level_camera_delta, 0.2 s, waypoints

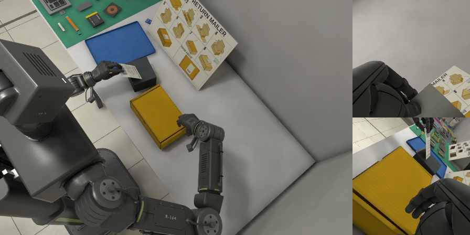R 143 1055 366, -1 100 2, -58 -2 81, 33, tips 13 17 104, 17 62 105, 3 62 105, -11 63 102, -23 64 92. L -125 1039 609, 84 38 40, -34 93 -16, 0, tips 12 -36 103, 18 -44 105, 2 -43 104, -8 -34 51, -18 -33 46. Base. Camera 1934, 10 93 36, 99 -11 0

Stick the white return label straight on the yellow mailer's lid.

R500500500500500500501t500500500i500500500m500500499r500500500l500500500 L503471486500500500500t504478489i498513494m502510494r500500498l500500498 B500500500
